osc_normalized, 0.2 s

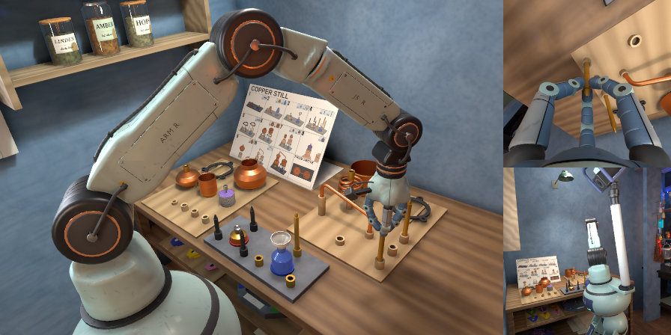R -296 -511 911, 0 0 -100, 47 -88 0, 6, tips 0 -12 146, 10 6 146, -9 5 147. Base. Camera -579 149 1472, 64 -59 -49, -71 -70 -8

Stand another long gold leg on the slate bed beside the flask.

[0.003, 0.004, 0.161, 0.001, 0.000, 0.014, 1.00, 0.000, 0.000, 0.000, 0.000, 0.000, 0.000, 0.000, 0.000, 0.000, 0.000, 0.000, 0.000]
